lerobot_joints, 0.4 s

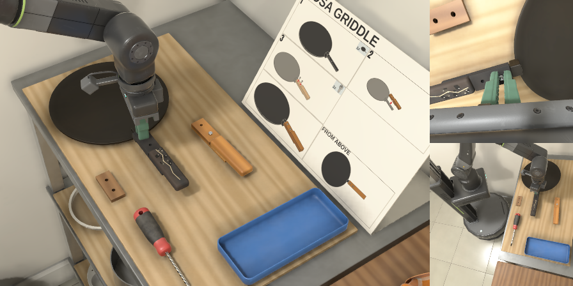R joints 27 39 83 0 59 -169, 486 -289 61, 0 0 -100, 62 78 0, 8. Torso joints 418. Camera -215 -880 996, 58 35 -73, 52 -86 0
{"j1.pos": 26.9, "j2.pos": 38.5, "j3.pos": 82.9, "j4.pos": 0.1, "j5.pos": 58.8, "j6.pos": -168.6, "grip.pos": 7, "t1.pos": 417.6}

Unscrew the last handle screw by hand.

{"j1.pos": 26.9, "j2.pos": 38.6, "j3.pos": 82.9, "j4.pos": 0.1, "j5.pos": 58.8, "j6.pos": -168.3, "grip.pos": 21, "t1.pos": 417.5}
